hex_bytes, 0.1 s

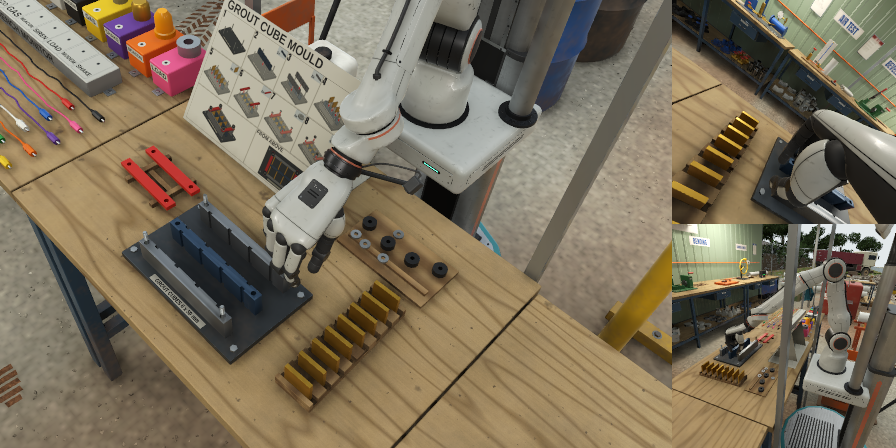R 10 894 637, -7 100 -6, -69 -9 -72, 12, tips 21 41 177, 22 87 178, 9 62 106, -14 57 94, -30 56 84. Base. Camera 1011, 6 77 64, 100 -7 0

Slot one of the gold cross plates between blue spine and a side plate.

89D7597F7800800800F228017B47F38027EE7FC800800800800800800800800800800800800
